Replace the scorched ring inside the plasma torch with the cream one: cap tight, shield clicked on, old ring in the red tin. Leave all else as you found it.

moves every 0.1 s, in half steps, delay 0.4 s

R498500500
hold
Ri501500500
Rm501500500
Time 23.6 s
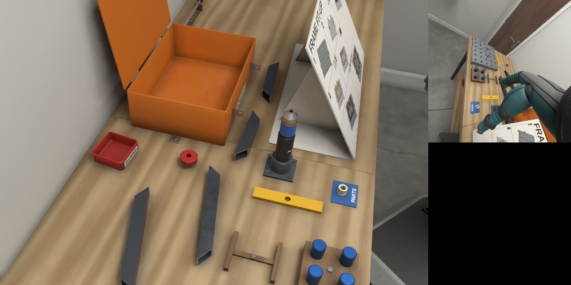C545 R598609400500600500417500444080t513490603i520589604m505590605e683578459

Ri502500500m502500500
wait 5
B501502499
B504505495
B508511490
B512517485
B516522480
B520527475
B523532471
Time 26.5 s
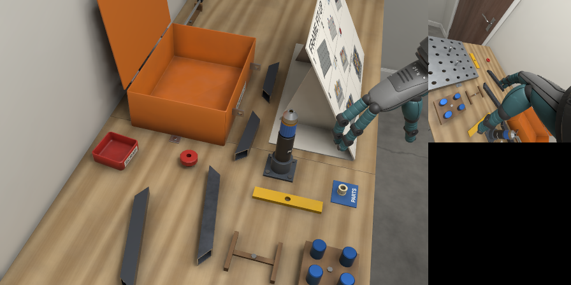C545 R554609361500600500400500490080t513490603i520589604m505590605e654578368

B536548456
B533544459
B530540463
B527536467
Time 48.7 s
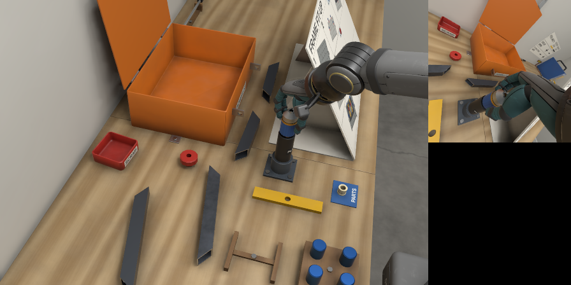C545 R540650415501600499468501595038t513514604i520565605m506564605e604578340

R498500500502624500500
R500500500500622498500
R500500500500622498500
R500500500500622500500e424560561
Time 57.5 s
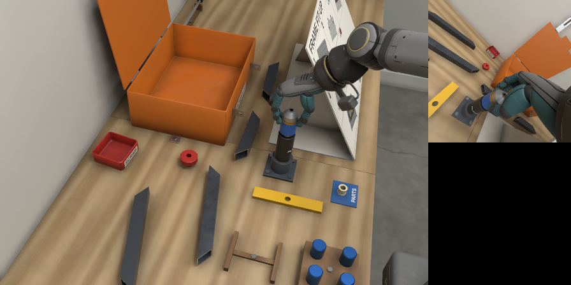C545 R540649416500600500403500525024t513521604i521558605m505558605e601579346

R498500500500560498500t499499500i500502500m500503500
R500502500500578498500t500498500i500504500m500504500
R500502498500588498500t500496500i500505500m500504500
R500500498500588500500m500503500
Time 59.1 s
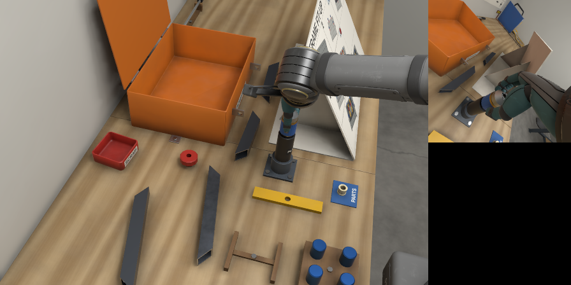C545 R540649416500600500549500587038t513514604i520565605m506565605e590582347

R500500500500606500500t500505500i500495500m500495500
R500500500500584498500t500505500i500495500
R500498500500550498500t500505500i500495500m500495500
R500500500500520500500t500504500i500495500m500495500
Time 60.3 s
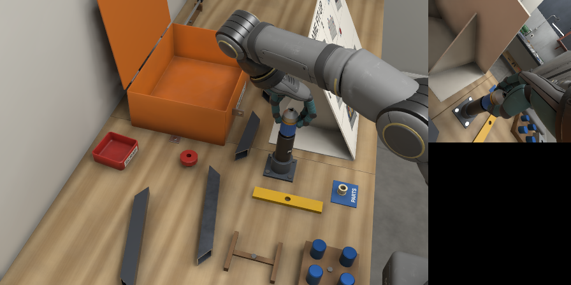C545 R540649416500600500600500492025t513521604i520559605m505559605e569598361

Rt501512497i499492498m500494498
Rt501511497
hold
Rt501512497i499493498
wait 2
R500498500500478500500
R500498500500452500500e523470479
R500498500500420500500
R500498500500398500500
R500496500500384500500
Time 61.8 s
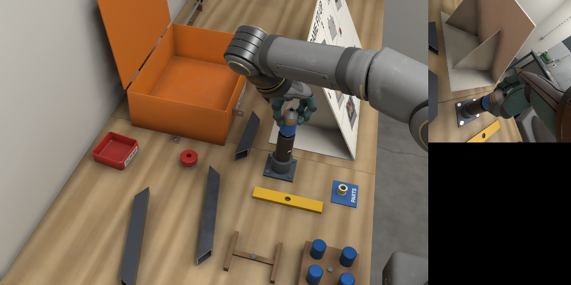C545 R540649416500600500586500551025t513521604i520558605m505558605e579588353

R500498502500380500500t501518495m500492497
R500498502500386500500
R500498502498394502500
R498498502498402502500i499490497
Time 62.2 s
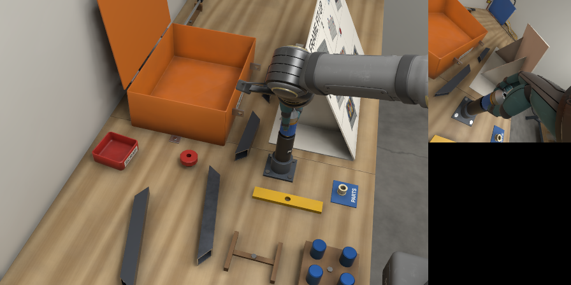C545 R540649416501600500526500597024t513521604i520558605m505558605e595580344

R498498502500410502500
R498498502500416500500
R498498502500414500500t500516496
R498498502500410500500t500514496i499491498m500493498
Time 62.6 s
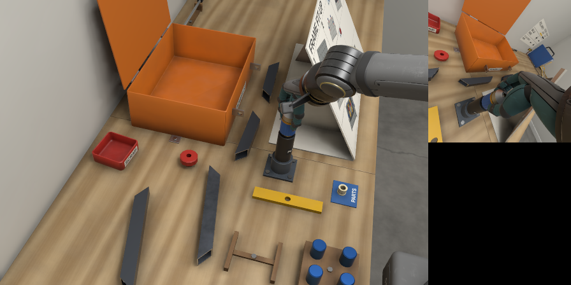C545 R540649416501600499458501591024t513521604i520558605m506558605e605578340

R498498502502408502500t500512497i499493498m500495498
R498498502502416502500t500514496i499492498m500494498
R498498502500430502500t500510498i499494499m500495499
Rt500503500i500498500m500499500
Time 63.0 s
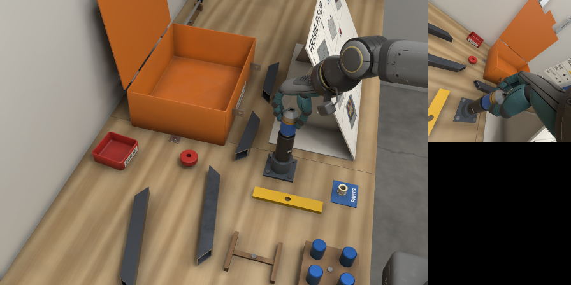C545 R540649416501600499417501556024t513521604i520558605m506558605e605578342

R498498500500490500500t500499500i500501500m500501500
R498498500500522500500i500502500m500502500
R498498500500546500500t499499500i500502500m500502500
R500500500500570500500t500499500i500503500m500503500
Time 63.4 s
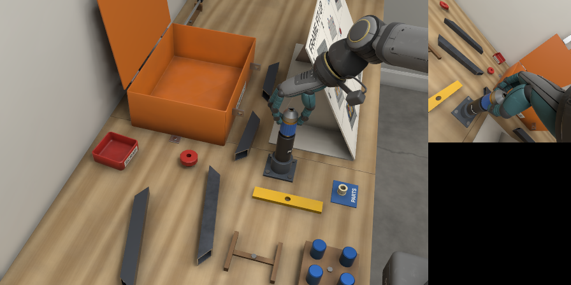C545 R540649416500600500401500515025t514520605i520558605m506558605e599580348

R500502498500584498500t500495500i500505500m500505500
R500500498500590500500i500504500
R498498500500588500500t500497500
R498498500500586502500
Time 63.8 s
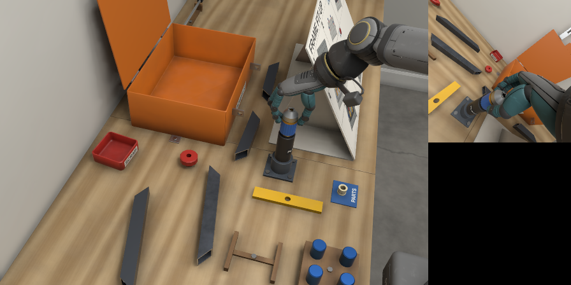C545 R540649416500600500408500538030t513518605i520561606m506560605e603579344

R496498502500590500500
R498498502502598500500
R498498504504606500500
R500498504504614500500
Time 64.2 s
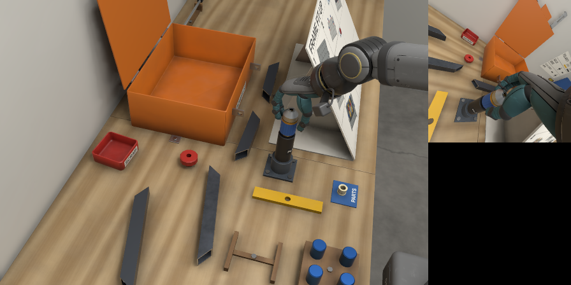C545 R540649416501600499442501581037t513514605i520564606m506564605e606578340

R500498502502620500500
R498500500502622500500
R498500500500622500500
R500500500500622500500
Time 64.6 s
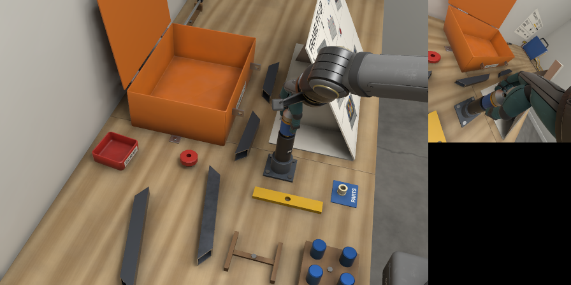C545 R540649416500600500503500600038t513514605i520564606m506564605e600579342

R500500500500622498500
R500502500500622498500
R498502500500614498500t500506500i500495500m500495500
R498500500500596500500t500507500i500494500
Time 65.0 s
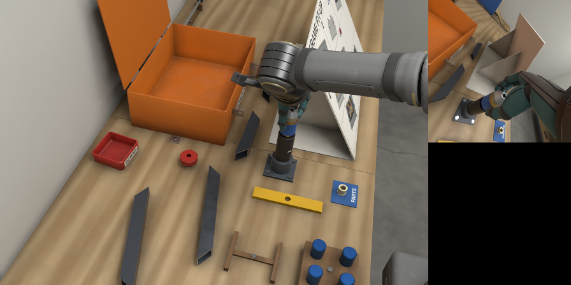C545 R540649416500600500572500569038t513514605i520564606m506564605e584585350

R500498500500570500500i500494500m500495500
Rt500505500i500494500m500495500
R500500500500508500500t500501500i499498500m500499500
R500500500500494500500t501507498i499496499m500497499
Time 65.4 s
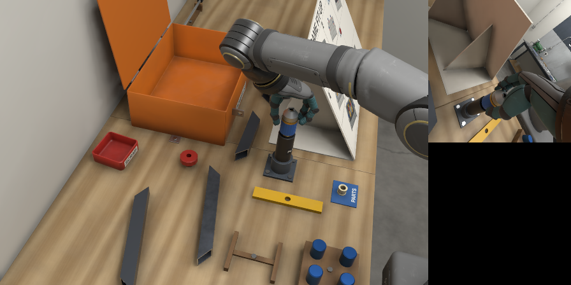C545 R539649416500600500600500504030t513518605i520561606m506561605e571596359

R500500500500484500500t501514496i499494498m499495498
R500498500500466500500t502519494i499491497m499492497
R500498500500444500500
R502498500500414500500i499490497m500492497
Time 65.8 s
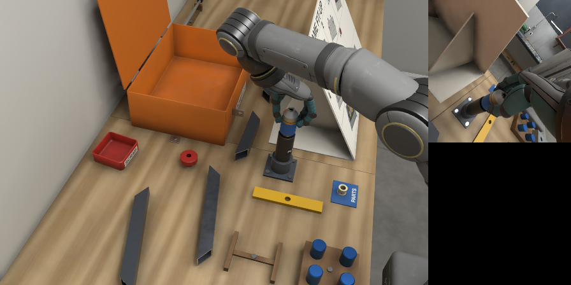C545 R540649416500600500599500490027t513520605i520559606m506559606e569598361

R502498500500394500500e566438452
R502498500500382500500t501517495i498490498
R502498502500380500500
R500498502500380500500
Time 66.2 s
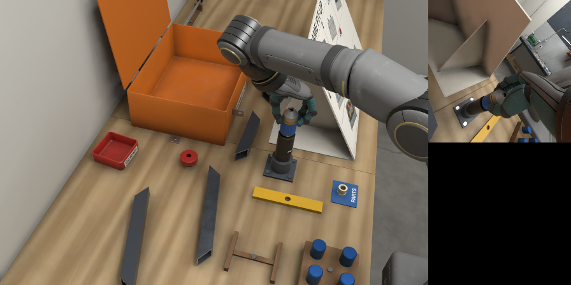C545 R540649416500600500598500522024t513522604i521558605m505558605e573593356

R500498502500380500500
R500498502500380500500
R500498502500382500500
R500498502500386500500
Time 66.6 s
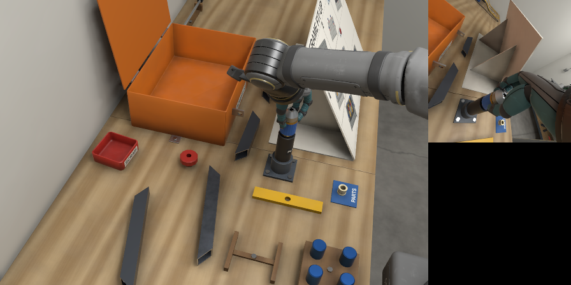C545 R540649416500600500556500583024t514521604i520558605m505558605e588582347

R500498502500392500500
R500498502500402502500t499518495m500493498
R500498502500412502500
R500500504500416500500
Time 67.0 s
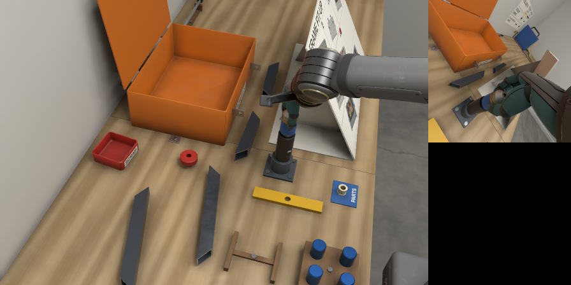C545 R540649416501600500483500599024t514521604i520558605m505558605e603578341

R498500504498414500500
R498498504498410500500
R496498504498412502500
R496498504500418504500
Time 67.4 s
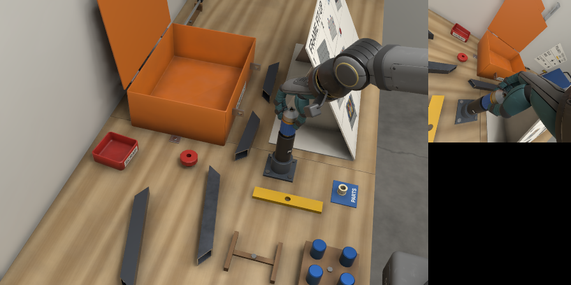C545 R540649416501600501431500573024t513522604i520559606m505558605e606578340

R496498502498440504500t499509498i499495499m500496499
R496498502498470502500t500501500i500501500m500501500
R496498502498494500500t500499500
Rt500499500i500502500m500502500
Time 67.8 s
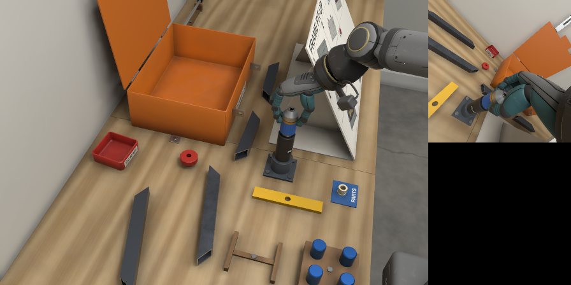C545 R540649416501600501403500526024t513522604i520558606m505558605e601579346

Rt500499500i500502500m500502500
Rt500498500i500503500m500503500
Rt499495500i500505500m500504500
Rt499495499i500503500
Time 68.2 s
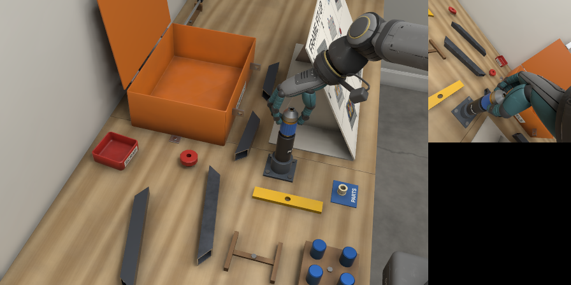C545 R540649416500600500401500514028t514519605i520560606m505559605e599580348

hold
Rt499499500
R498502500
hold
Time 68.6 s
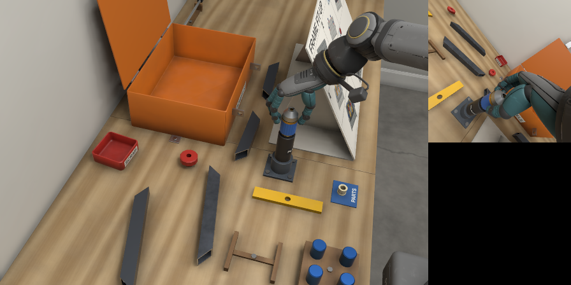C545 R540649416500600500401500514036t513515605i520564606m505563605e599580348

hold
hold
R500500502500522500500
R500500502500544500500
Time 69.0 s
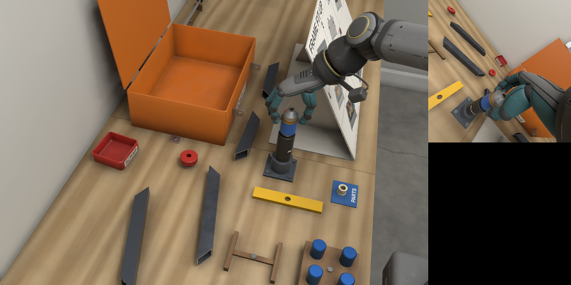C545 R540649416500600500401500514038t513514605i520564606m505564605e599580348

R500500500500570500500
R500500498500584498500
R500498498500590500500
R498498500502588500500
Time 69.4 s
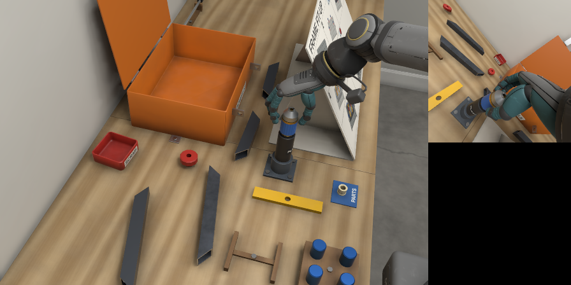C545 R540649416500600500404500526038t513514605i520564606m505564605e601579346

R498498500502584502500
R498500502500588500500
R498498502500596500500
R498498504502606500500
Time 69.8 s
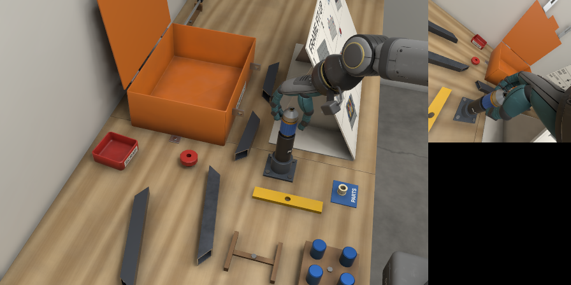C545 R540649416501600500431501572037t513514605i520564606m505564605e606578341

R500498504504614500500
R500498502504620500500
R500498502502622500500
R498500500500624500500
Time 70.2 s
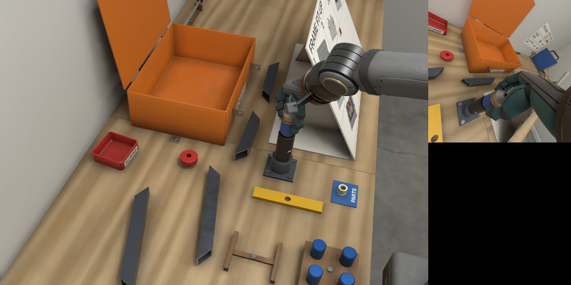C545 R540649415501600499482501598037t513514605i520564606m505564605e603578341

R498502500500624500500
R498502500500622498500
R498500500500622498500
R500500500500616498500t500504500i500495500m500496500
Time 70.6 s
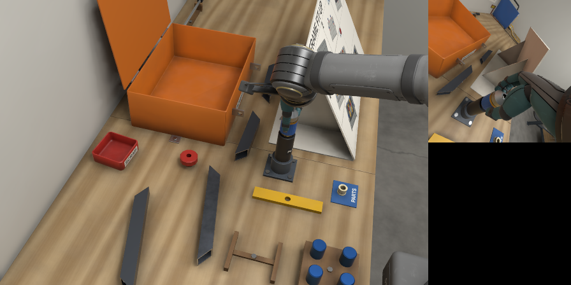C545 R540649416500600500556500583037t513514605i520564606m505564605e588582347

R500500500500598500500t500506500i500494500m500495500
R500500500500570500500i500494500
R500498500500536500500t500505500i500493500m500495500
R500498500500510500500t500505500i500499500m501500500
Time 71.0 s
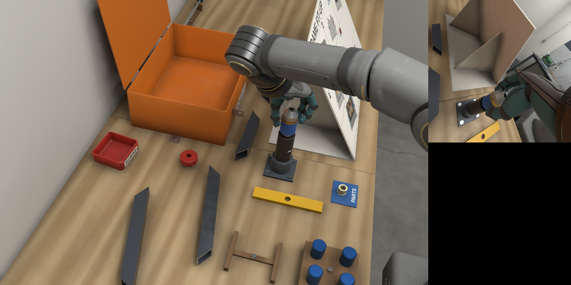C545 R539649416500600500598500520036t513515605i520564606m505563605e573593357

R500498500500496500500t500502500
R500500500500486500500t500506499i499494499m500497499
R500500500500470500500t501512497i499490498m499493498
R500498500500446500500t502518495i498487497m499490497
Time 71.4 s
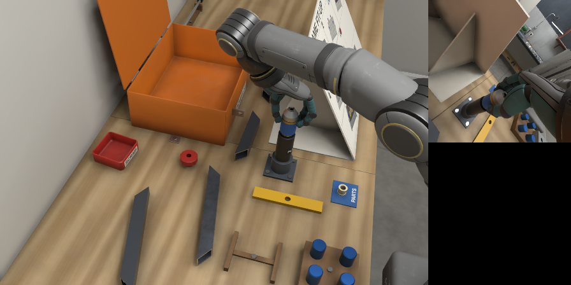C545 R540649416500600500599500489027t513520605i521559606m505560606e569599362

R500498500500416500500i498489497
R500498500500394500500t501519494i498488496m500491497
R500498500500382500500
R500498500500380500500i499488497
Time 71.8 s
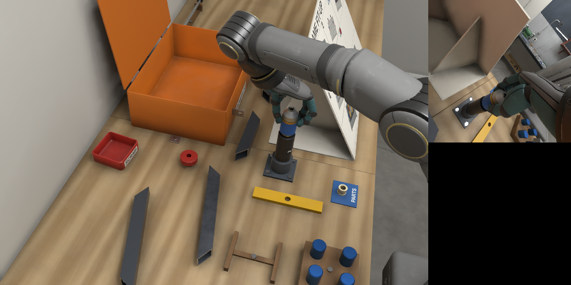C545 R540649416500600500600500506024t513521605i521558606m505558605e571596359

R500498500500380500500
R500498500500380500500
R500498502500380500500
R500498502500382500500
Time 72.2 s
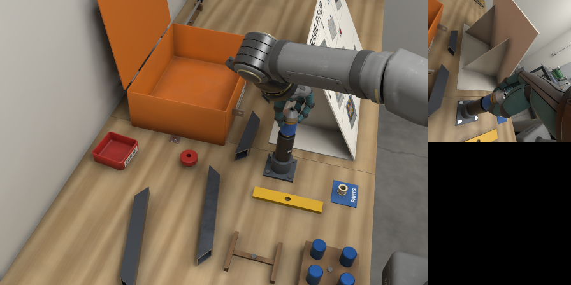C545 R540649416500600500572500570024t513521605i520557606m505558605e583585349

R500498502500386500500
R500500500500392500500
R500500502500402502500
R500500502500410502500
